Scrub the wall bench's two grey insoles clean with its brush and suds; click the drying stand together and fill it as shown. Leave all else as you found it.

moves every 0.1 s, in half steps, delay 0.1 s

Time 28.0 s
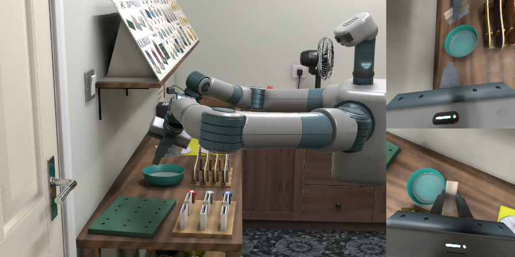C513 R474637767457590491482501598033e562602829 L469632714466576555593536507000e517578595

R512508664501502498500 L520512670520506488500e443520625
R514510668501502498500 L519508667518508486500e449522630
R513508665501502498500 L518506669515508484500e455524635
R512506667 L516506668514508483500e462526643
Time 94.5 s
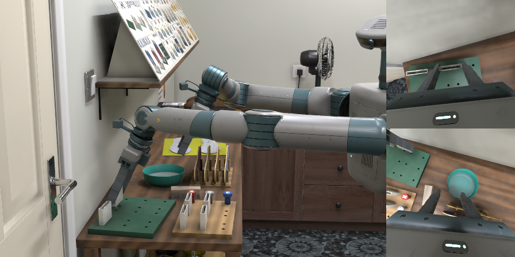C513 R488627726458591498497500600064e542592803 L441646667459591507519501598068e545584623

L505510496
L504514498
L504518498
L504522498
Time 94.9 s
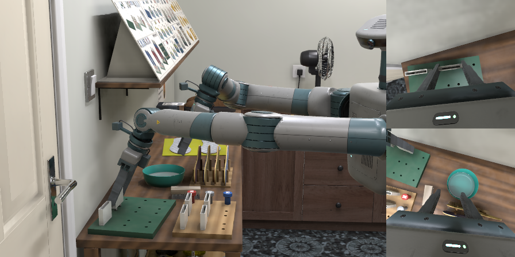C513 R488627726458591498497500600064e542592803 L441648667459591508520500598068e545586623

L504530498
L502532497500500500500
L501532498
L501526498
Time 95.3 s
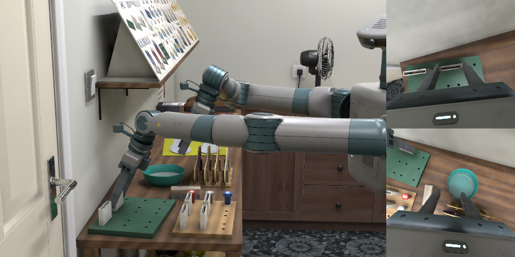C513 R488627726458591498497500600064e542592803 L441650667458591508520500598068e545587622

L504512498
L504502498
L504494498
L504492498
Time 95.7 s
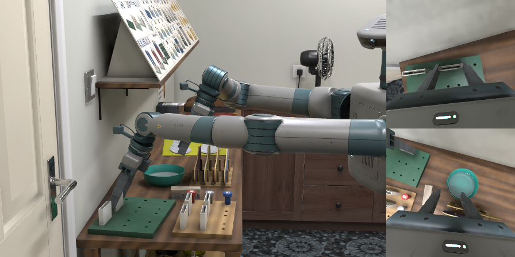C513 R488627726458591498497500600064e542592803 L441651667458591508520500598068e545587622

hold
hold
hold
hold
L504496498
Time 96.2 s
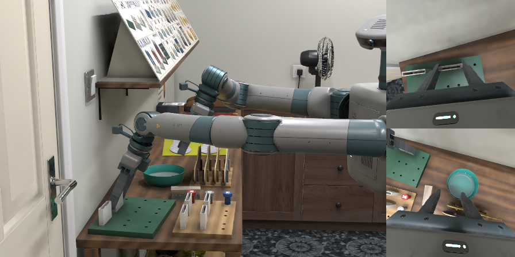C513 R488627726458591498497500600064e542592803 L441651667459591508520500598068e545587622

hold
hold
hold
L504498498
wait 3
L504498498500500500518
hold
hold
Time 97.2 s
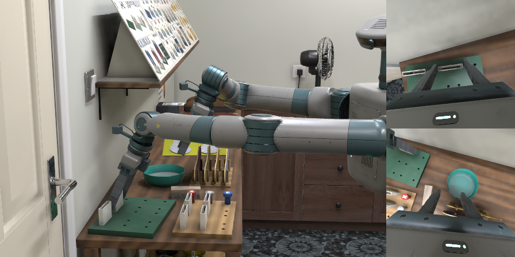C513 R488627726458591498497500600064e542592803 L441651666459591508519500598086e545587622

L506492499
L506484499
L505468496
L507452498
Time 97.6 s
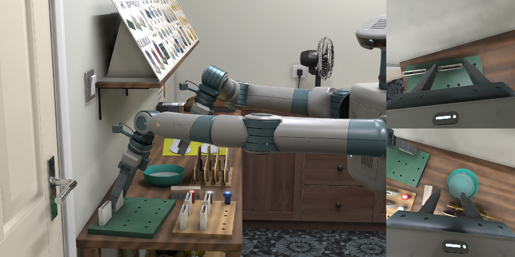C513 R488627726458591498497500600064e542592803 L441649667459591508519500598086e545587623

L519440489500500503500
L539436480501498506500
L560446466503498510500
L577464456504498511500e523460366
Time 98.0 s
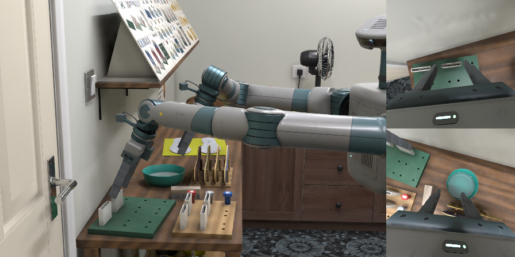C513 R488627726458591498497500600064e542592803 L444640665457590508519501598086e546582617

L587480454504498511500e531470367
L599490448503496512500e538474370
L610494444502496514500e548480367
L623498433503496515500e557484365
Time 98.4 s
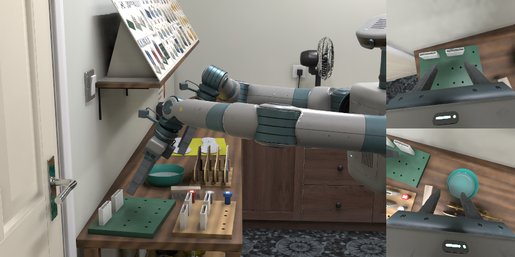C513 R488627726458591498497500600064e542592803 L458636657450586508517501599086e551575593

L635496428505496516500
L644496422504494518500
L650496422504494518500
L645496425504494518500
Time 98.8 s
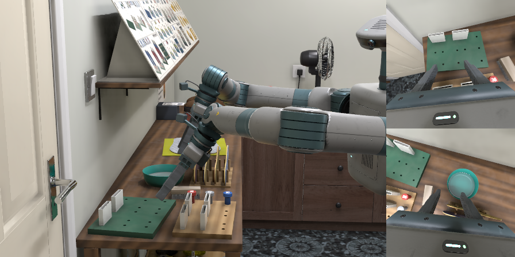C513 R488627726458591498497500600064e542592804 L481636645440580508514501599086e562572570

L626502433503496515500e575516401
L599506448503496512500e559514427
L564510466502498507500
L538510481
